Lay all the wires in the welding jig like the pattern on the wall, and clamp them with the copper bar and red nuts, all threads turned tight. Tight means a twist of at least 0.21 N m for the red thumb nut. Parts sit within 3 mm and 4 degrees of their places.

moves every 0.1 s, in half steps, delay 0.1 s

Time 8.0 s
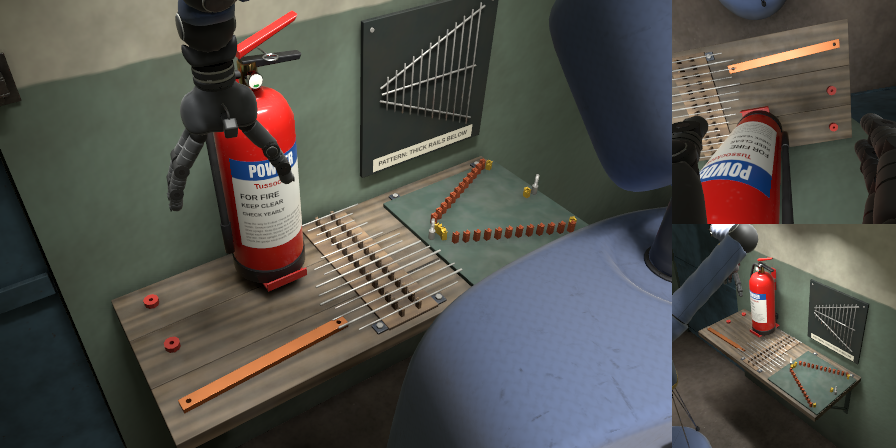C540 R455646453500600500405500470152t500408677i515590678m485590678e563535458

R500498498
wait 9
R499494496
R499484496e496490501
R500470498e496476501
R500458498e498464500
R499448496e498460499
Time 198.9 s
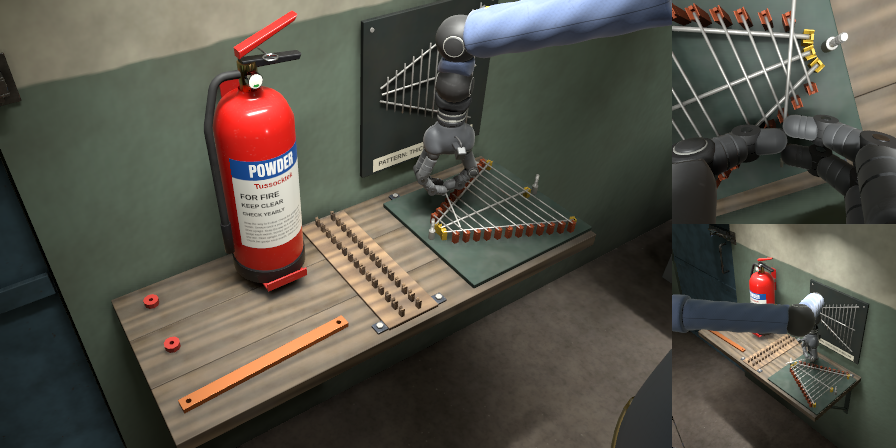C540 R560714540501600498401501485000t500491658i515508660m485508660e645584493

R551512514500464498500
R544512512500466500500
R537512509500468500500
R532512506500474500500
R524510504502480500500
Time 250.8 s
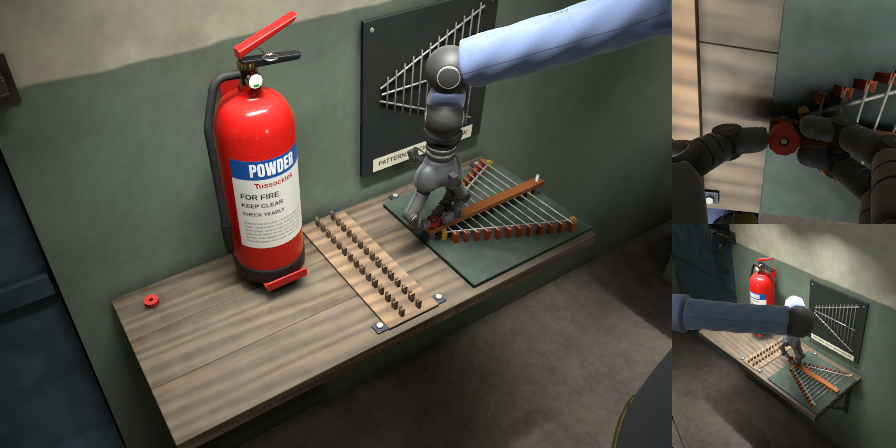C540 R550719514500600500576500565025t500475659i515522660m485523660e645586493

Rt500507496i500497497m500497497
R501496498500502500500t500510495i500495496m500495496
R502496500500514500500m500495498
R502494500500548500500t500510496i500493498m500494498
R502494500500582502500t500509497i500494499m500495499
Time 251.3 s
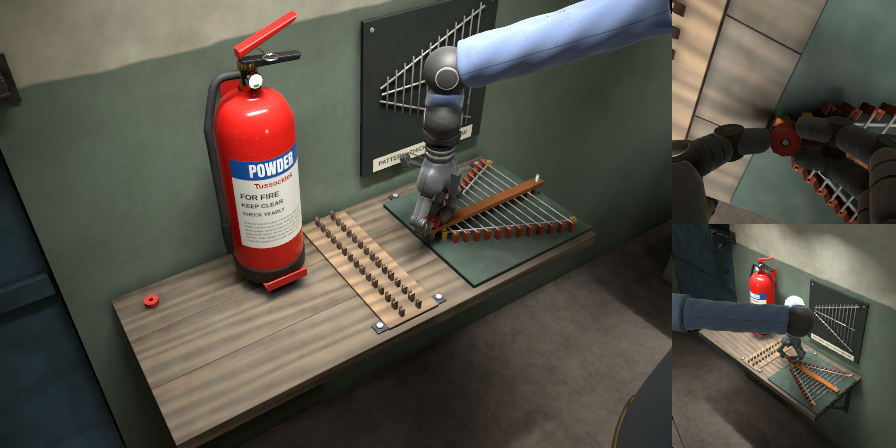C540 R549719514501600500561500579020t500477657i515520658m485519658e644586493

R502494500500600502500i500495499
R504494499500602500500t500507497i500496499m500496499
R504496499500602500500t500506497i500497499m500497499
R502496500500604500500t500505497i500498499m500498499
R503496497500604500500t500504498m500499500
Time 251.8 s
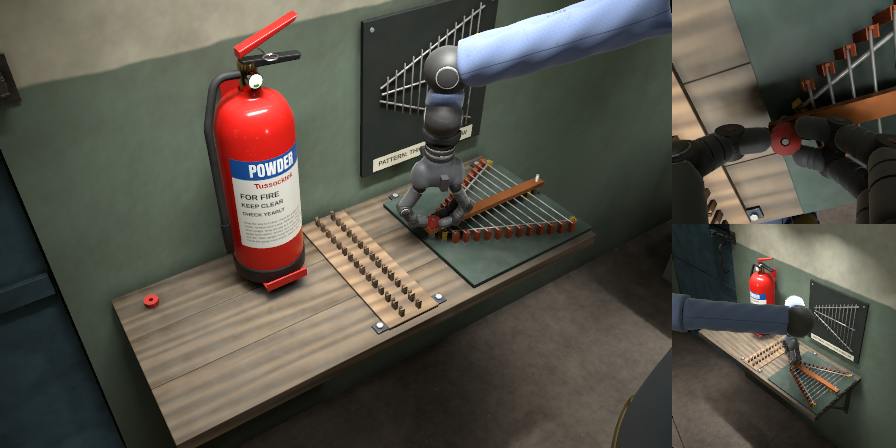C540 R549719514500600500598500519020t500477658i515519659m485519659e645586493

R503496497500602500500i500499499
R503496497500602500500t500504498
R503496497500602500500i500499500
R503496497500602500500
R501496498500602500500
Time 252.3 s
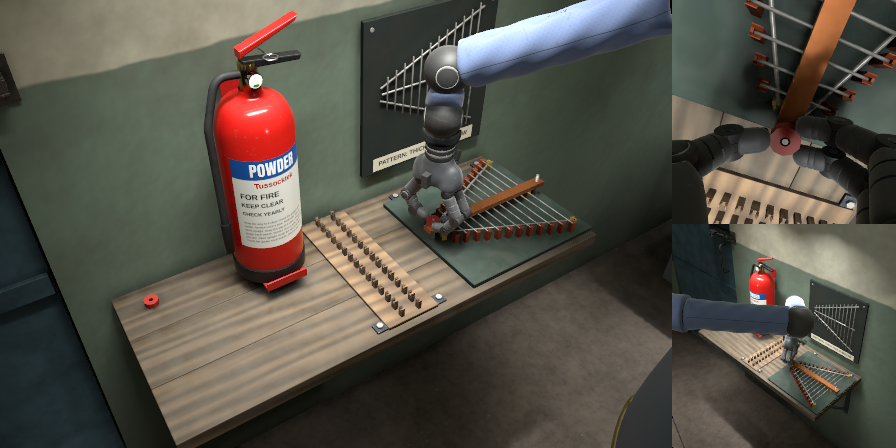C540 R549719515500600500569500427021t500476658i515520659m485520659e645586493

R501496496500602500500e497498503
R501496496500602500500
R501496496500604502500
R501498496500602500500
R501496496500600500500
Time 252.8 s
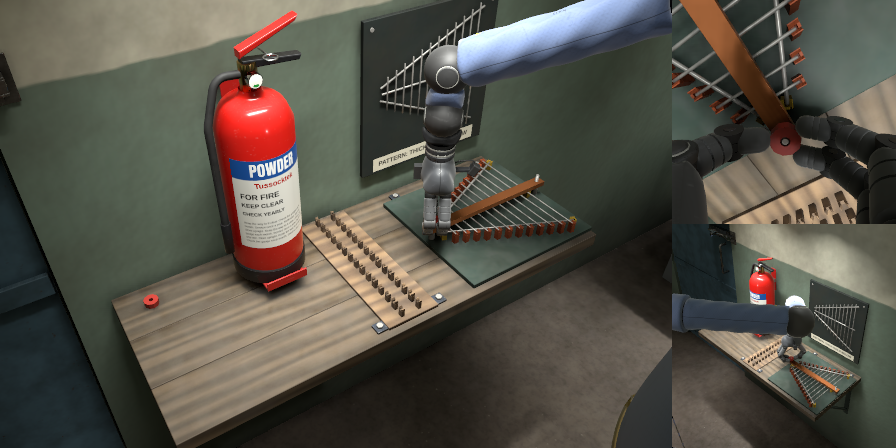C540 R550719515500600500494500400021t500477658i515520659m485520659e645586493

R501496496500602500500
R499496496502602500500
R499496496500600500500
R499496496500600500500
R499496496500602500500
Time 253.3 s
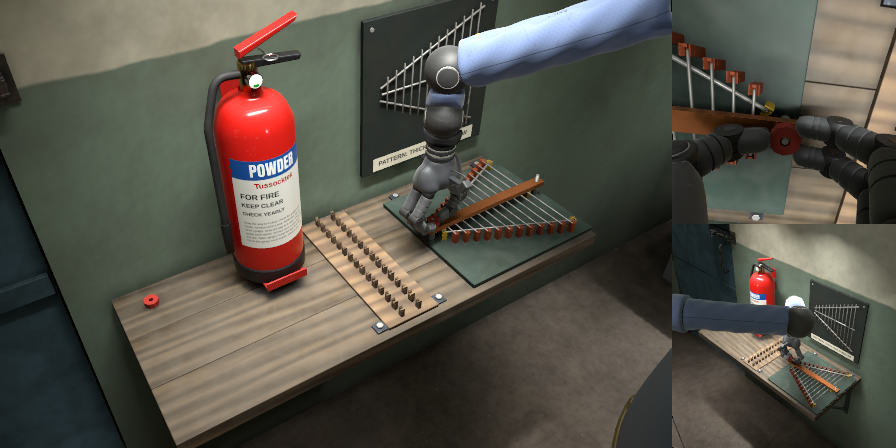C540 R550719515500600500413500451021t500476658i515520659m485520659e645586492

R500496498500602500500
R500496498500600500500
R500496498500600500500
R498496499502600500500
R498496499502600500500t500503498m500499499e495498503
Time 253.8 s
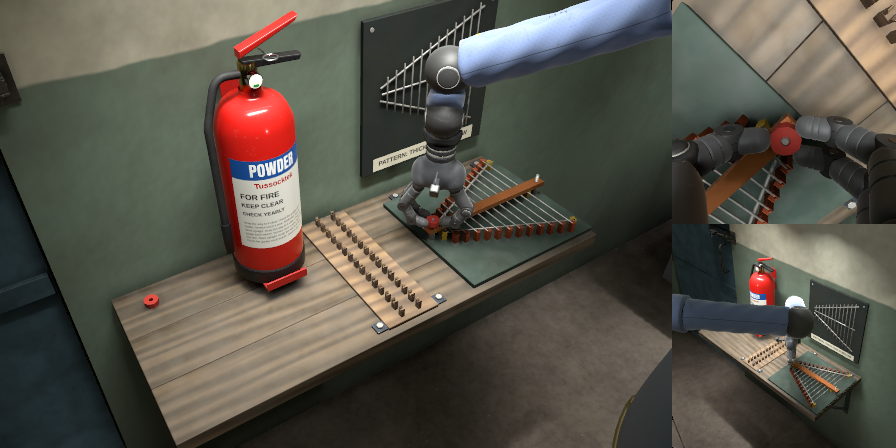C540 R550719514500600500408501539021t500477658i515520659m485520659e645587492

R500496498500600500500t500502500i500499500
R498496500500604502500t500499500i500501500m500501500
R500496500500584500500t500498500i500502500m500502500
R500496498500544500500t500497499i500504500m500503500
R500498498500514500500t500497499i500504500m500504500
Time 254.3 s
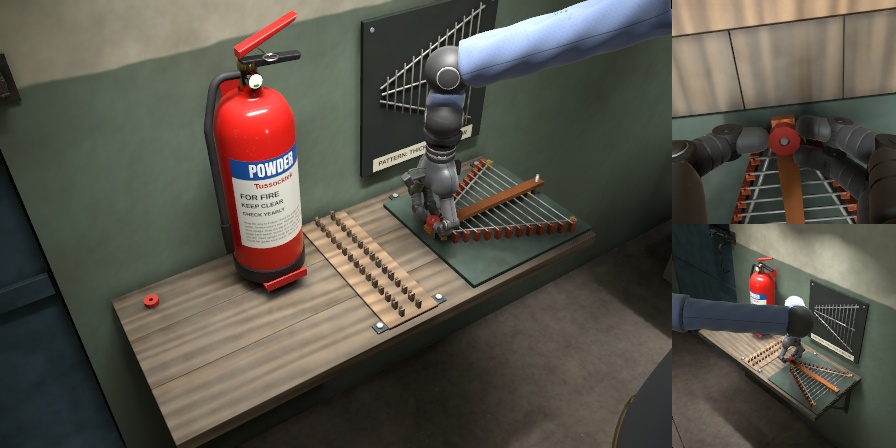C540 R550719514500600500469500595024t500475659i515520660m485521659e645586492

Rt500498500
Rt500499500i500502500
Ri500502500m500502500
Rt500501500
R503496497m500501501
hold
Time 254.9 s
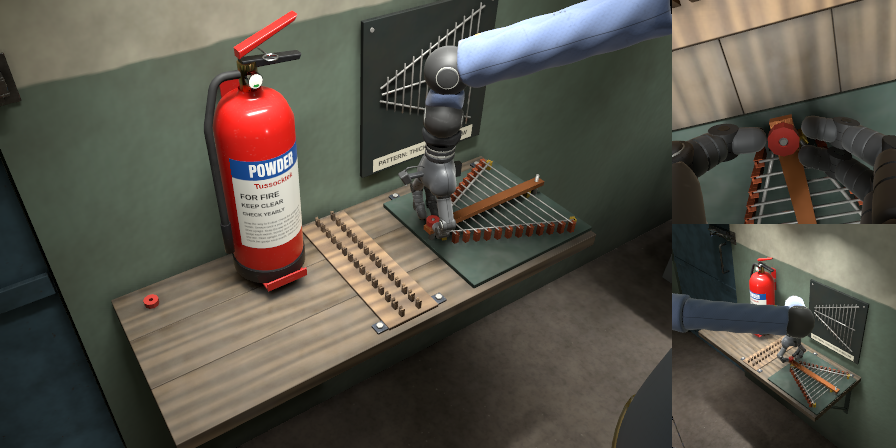C540 R549719515500600500475500597031t500472658i515525660m485525659e645586493

hold
hold
R501498498500460500500
R501498498500420500500
R501496498500400500500
R500496498500400500500
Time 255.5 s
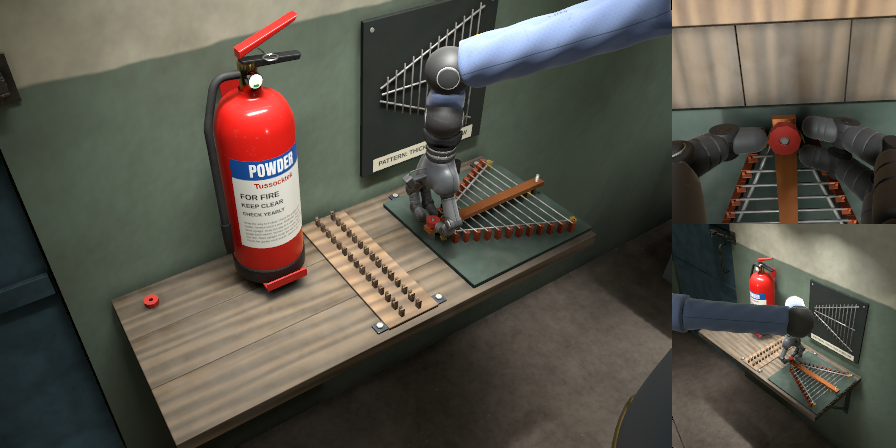C540 R550719514500600500450500586031t500473658i515526660m485526660e645586492

R500496498500400500500
R500496498500400500500
R501496498502400500500
R501496498502400500500
R501496498500400500500
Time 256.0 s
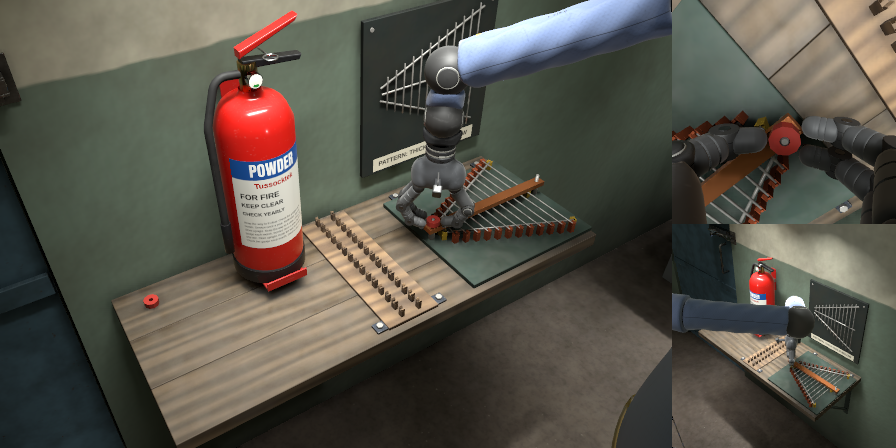C540 R550719515500600500403501523031t500473658i515526660m485526660e645586492

R501496498500400500500
R501496498500400500500
R500496498500400500500
R500496498500400500500e495498503
R500496498500400500500
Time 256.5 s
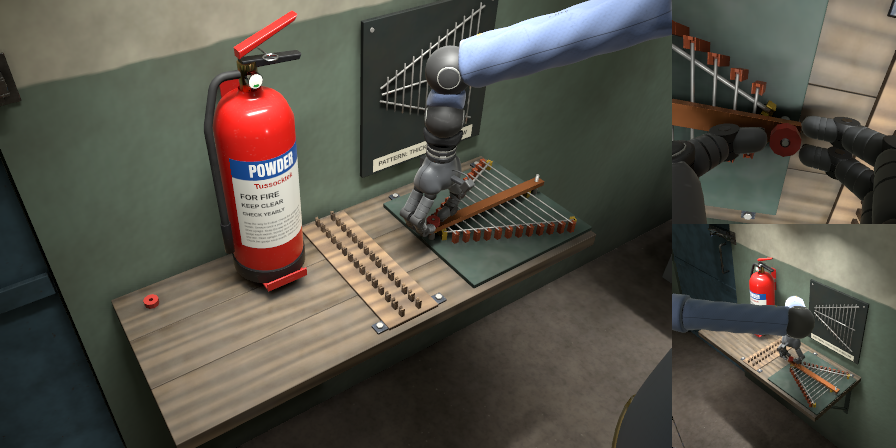C540 R550719515500600500428500431031t500473658i515526660m485526660e645586492

R500496498502398500500
R503498495502398500500
R501496496500400500500
R501496498500400500500
R500498498500400500500
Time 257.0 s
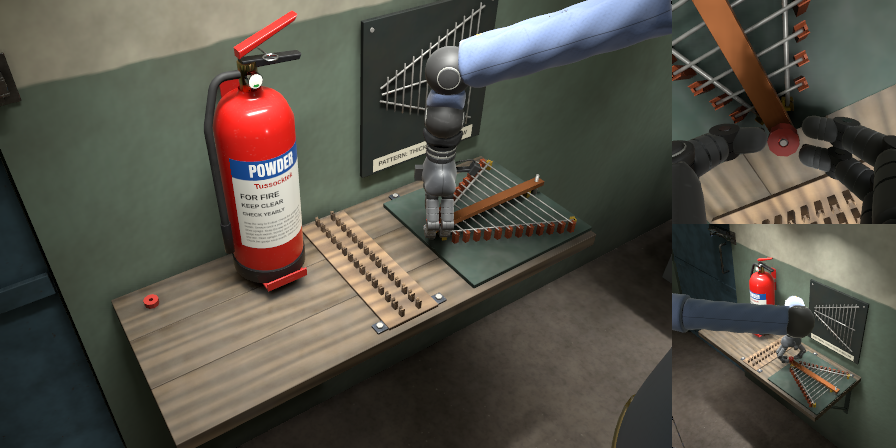C540 R550719514500600500510500401031t500473658i515526660m485526660e645586492

R500498498500400500500
R500496498500400500500
R501494498502400500500
R501496498502400500500
R501496498500400500500
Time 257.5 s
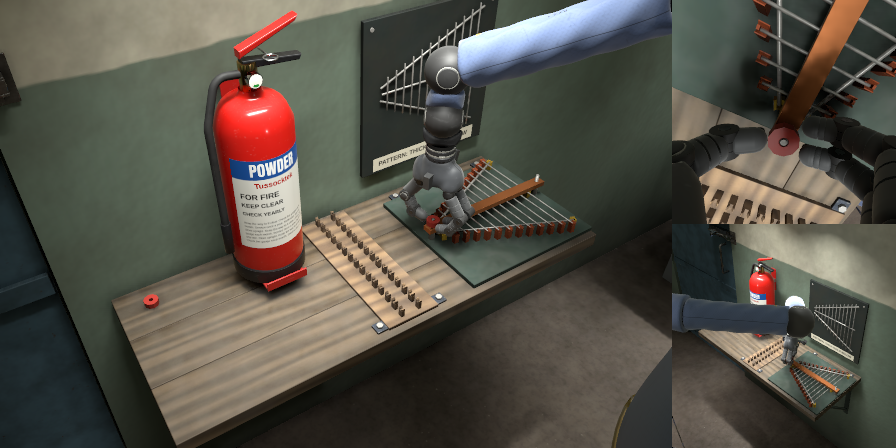C540 R550719514500600500585500447031t500473658i515526660m485526660e645586492

R501498498500400500500
R501496498500400500500
R501496498500400500500
R501496498500400500500t500505500i500496500m500495500e495498503
R501496498500400500500
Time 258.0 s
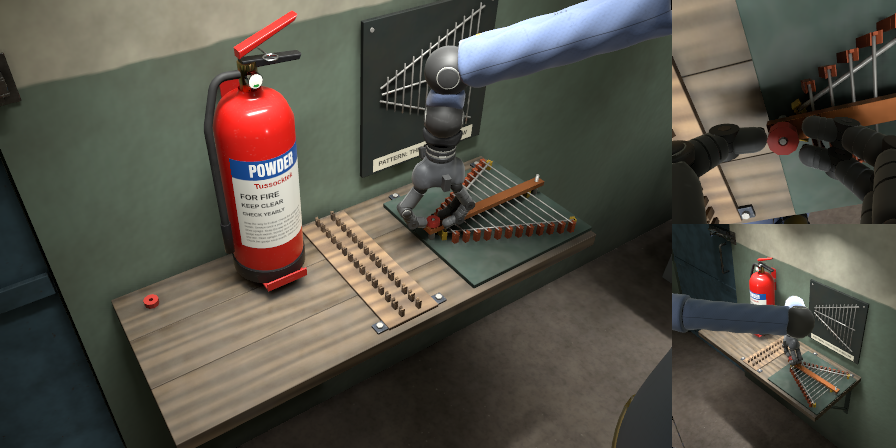C540 R550719514500600500594500534031t500473658i515526660m485526660e645586492

R500496498500408500500t500500501i500496500m500495500
R503498497500444500500t500500499i500501500m500499499
R503498497500484500500t500505497i500498499m500497498
R501496498500504500500t500510495i500494497m500494497
R501496498500516500500t500512494i500492496m500493496
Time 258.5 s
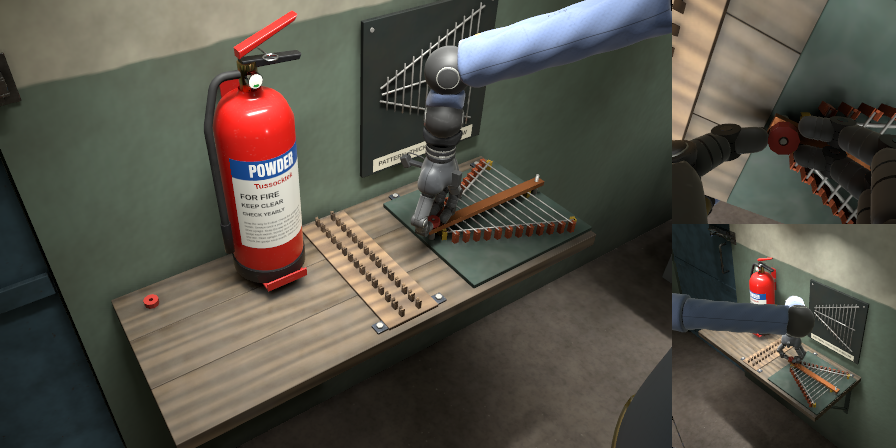C540 R550719514501600500558500581025t500474659i515522660m485521660e645586493

R502496500500548502500t500510496i500493498m500494498
R502496500500580502500t500509497i500495499
R502494500500598500500t500508497m500496499
R502496500500602500500t500507497i500497499m500497499
R502496500500602500500t500506497m500498499
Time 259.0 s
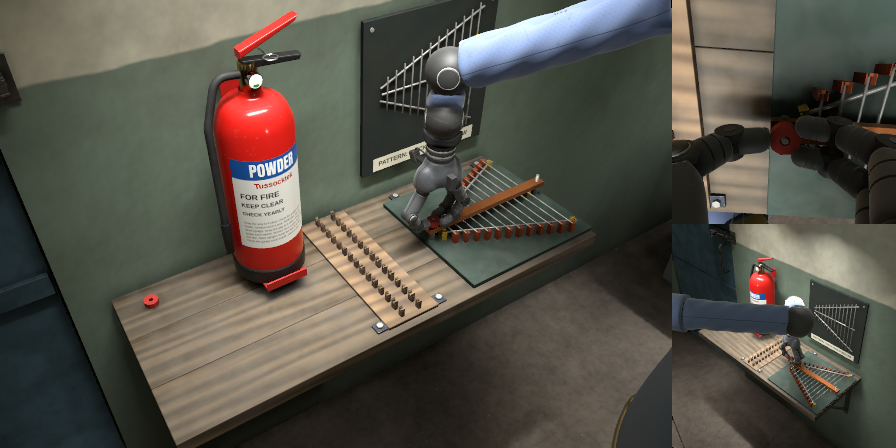C540 R549719514500600500590500544019t500477658i515520659m485518659e645586493

R504496499500602500500t500505498i500498500
R504496499500602500500t500504498i500499500m500499500
R504496499500604500500
R504498499500604500500t500504498m500499500
R504498499500602500500
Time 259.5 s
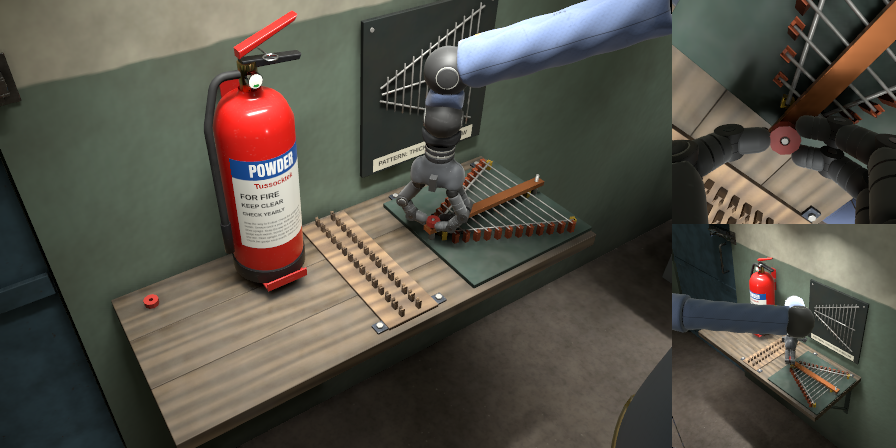C540 R549719514500600500590500457020t500476659i515520659m485518659e645586493

R503496497500602500500t500503499e497498503
R503498497500602500500i500499500
R503496497500604500500m500499500
R503498497500604500500
R503498497500602500500
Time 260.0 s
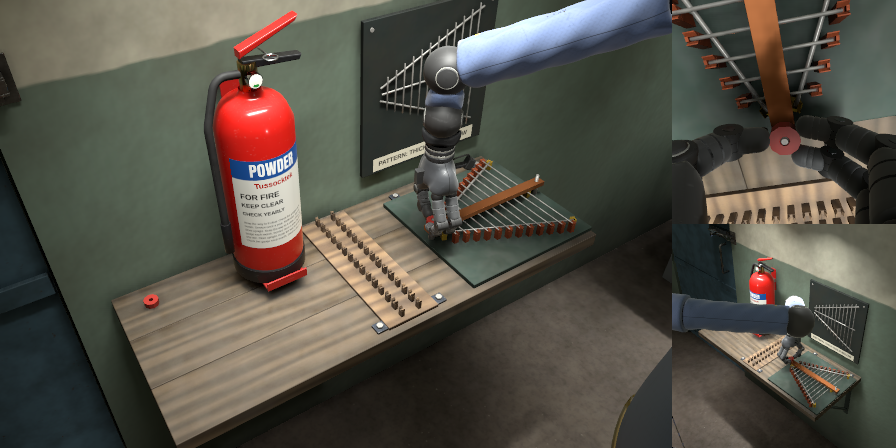C540 R549719515501600500522500402021t500476659i515520660m485518659e645586493

R503498497500602500500
R503498495500602500500
R503498495500602500500t500503498i500500499m500500499
R503498495500602500500
R503498495500604500500
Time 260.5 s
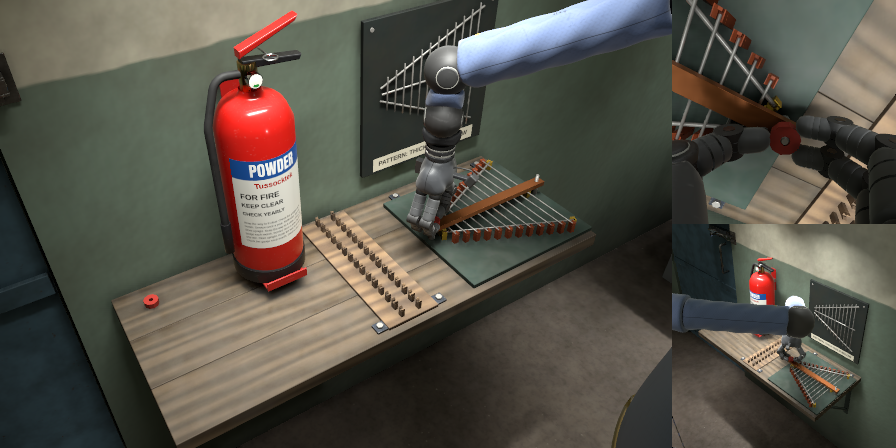C540 R550719515500600500444500417021t500476659i515520660m485519660e645586493

R501496496502602500500t500504499i500498500m500498500
R501496496502602500500t500505498i500497499m500497499
R501496496500602502500i500496499m500496499
R499496496500602502500t500506498m500496499
R499496496500602500500t500504498i500497499m500497499e495498503
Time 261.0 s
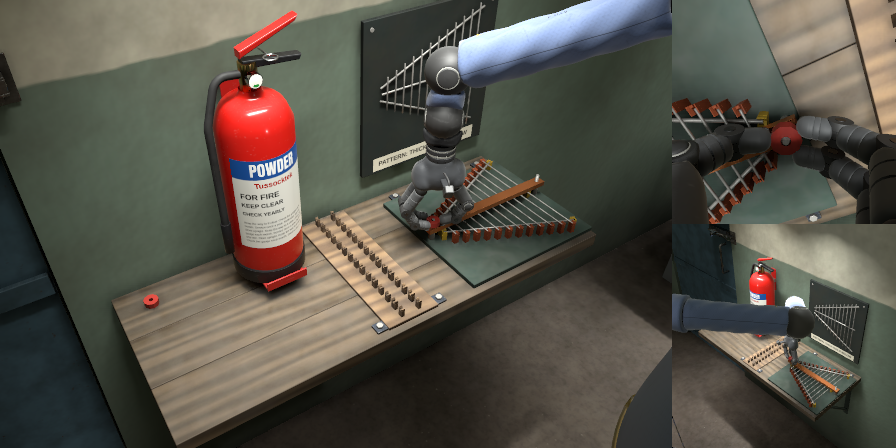C540 R550719515500600500400500503020t500477658i515520659m485519659e645586492

R499498496500602500500t500501500i500499500m500499500
R500496498500602500500t500499500i500501500m500501500
R500496498500574500500t500498500i500503500m500503500
R500498498500534500500t500497500i500504500m500504500
Rt500497500i500504500
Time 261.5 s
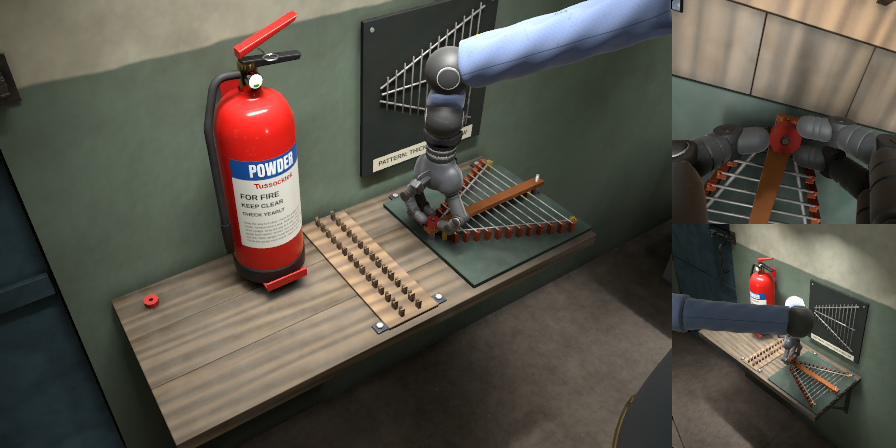C540 R550719514500600500435500576023t500475659i515521659m485520659e645586492

Ri500502500
R501496498t500500499
Rt500496499i500505500m500506500
Rt500496500
R501496498
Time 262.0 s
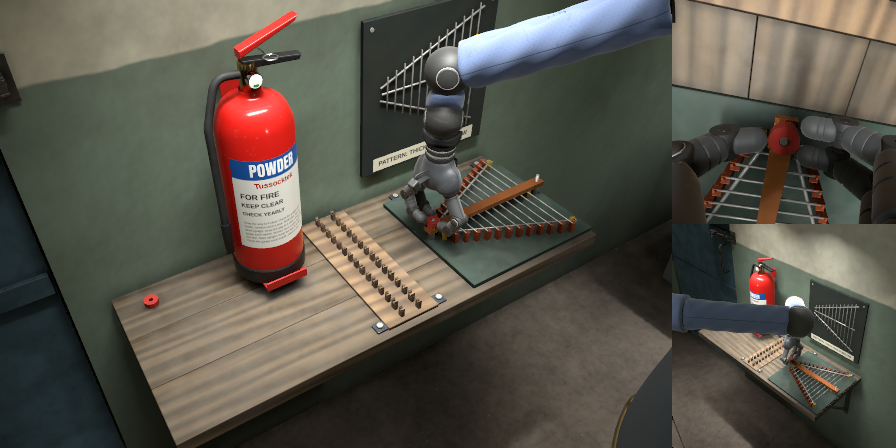C540 R550719514501600500438500578030t500472658i515525660m485524660e645586493

hold
Rm500501500
hold
R501492498
R501486498
R501474498
